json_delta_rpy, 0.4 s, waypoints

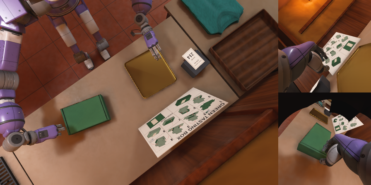R 595 -365 137, 0 0 -100, 26 97 0, 28, tips 15 26 124, 23 68 125, 6 68 125, -10 40 66. L 524 311 113, 82 11 -56, -57 30 -76, 23, tips 15 -28 124, 24 -66 126, 6 -66 126, -10 -40 66. Base. Camera 789 25 1179, -13 8 -99, 52 85 0

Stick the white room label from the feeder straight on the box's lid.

{"right": {"position": {"x": -0.1, "y": 0.0, "z": 0.2}, "thumb": {"thumb_x": -0.2, "thumb_y": -0.1, "thumb_z": -0.2}, "index": {"index_x": 0.0, "index_y": 0.2, "index_z": 0.0}, "middle": {"middle_x": 0.0, "middle_y": 0.1, "middle_z": 0.0}, "ring": {"ring_x": 0.0, "ring_y": 0.0, "ring_z": -0.6}}, "left": {"position": {"x": 20.5, "y": 161.8, "z": -27.9}, "rotation": {"roll": -18.1, "pitch": 0.2, "yaw": 15.7}, "grip": 0.25, "thumb": {"thumb_x": 0.0, "thumb_y": 0.3, "thumb_z": 0.1}, "index": {"index_x": -0.3, "index_y": 0.1, "index_z": 0.0}, "middle": {"middle_x": 0.0, "middle_y": -0.2, "middle_z": 0.1}, "ring": {"ring_x": 0.0, "ring_y": 0.0, "ring_z": 0.1}}}
